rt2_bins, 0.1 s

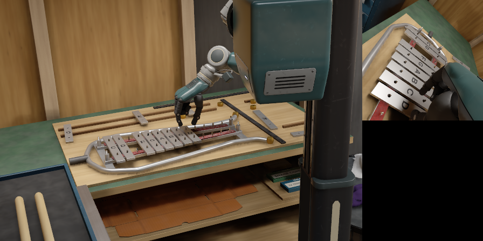R 191 -439 75, 10 -2 -99, 97 24 10, 16, tips 15 25 125, 15 69 126, 7 43 74, -10 41 66, -22 40 59. Base. Camera 329 1115 692, -7 -93 -37, -99 10 -5

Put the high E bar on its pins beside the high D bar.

0 138 114 128 129 130 128 214 128 128 128 128 128 128 128 128 128 128 128 128 129 127 128 128 128 128
